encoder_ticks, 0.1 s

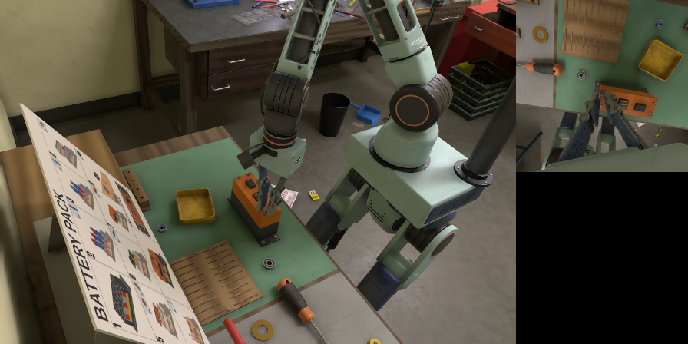R joints 68 38 76 130 -49 52 -165, 382 -33 126, 0 0 -100, 42 -91 0, 13. Torso joints 371. Base. Camera 790 469 795, -44 -60 -67, -85 51 11
2825,2475,2913,3527,1489,2634,174,13,371,0,0,2048

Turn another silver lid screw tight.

2830,2490,2919,3525,1482,2643,165,13,371,0,0,2048
